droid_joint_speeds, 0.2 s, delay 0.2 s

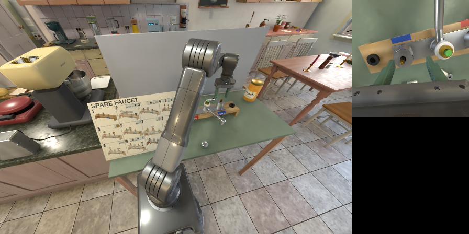R joints 42 48 52 -2 83 -33, 474 -471 192, -6 1 -100, 14 99 0, 63. Torso joints 540. Base. Head -14 46. Camera -90 -22 662, 68 -16 -72, -24 -97 0

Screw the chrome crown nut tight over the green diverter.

[-0.21, -0.41, 0.79, 0.02, -0.40, 0.00, 0.43, 0.000, 0.000, 0.000, 0.00, 0.00, 0.00]
